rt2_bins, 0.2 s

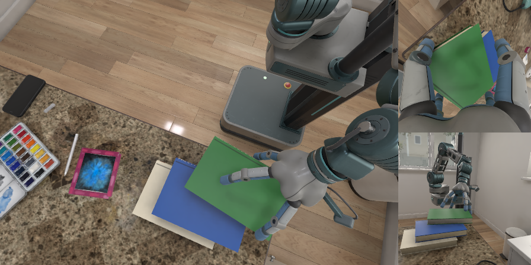R 82 603 116, 29 39 -87, 94 8 34, 160, tips 0 -94 157, 93 0 158, 0 93 158, -96 0 156. Camera 219 650 588, 11 -26 -96, -93 -37 0

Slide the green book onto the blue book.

0 141 140 130 131 126 135 0 128 128 128 128 128 128 128 128 128 128 128 128
